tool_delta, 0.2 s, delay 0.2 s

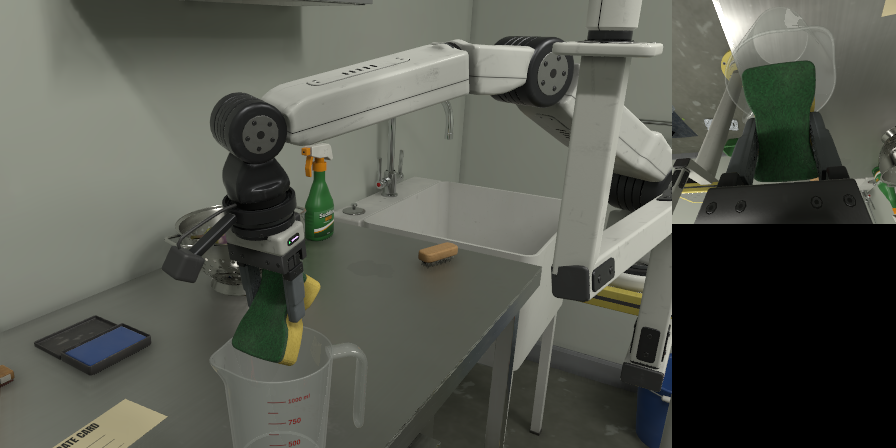R -61 272 549, 9 99 14, -85 0 53, 43. Camera 1374, 0 32 95, 100 -1 0

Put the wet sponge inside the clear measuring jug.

R512500568500500500498
